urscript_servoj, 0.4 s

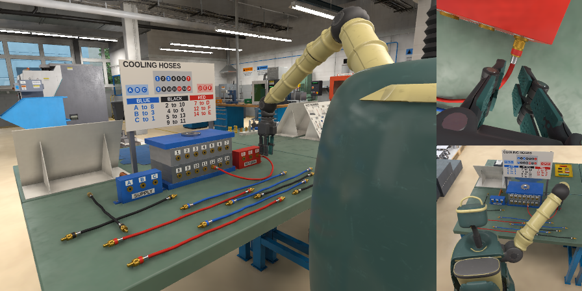R joints 154 39 -20 91 -29 -50 -5, 652 -715 82, 4 -1 -100, -25 -97 0, 22. Torso joints 549. Base. Camera 73 458 391, 59 -78 -21, -80 -59 -3
servoj([2.6881, 0.6889, -0.3555, 1.5810, -0.5039, -0.8645, -0.0944])
rq_move(204)
set_torso([0.549])
set_base([0.000, 0.000, 0.0000])

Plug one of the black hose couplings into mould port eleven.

servoj([2.7474, 0.6138, -0.3449, 1.6598, -0.4775, -0.8841, -0.0470])
rq_move(111)
set_torso([0.548])
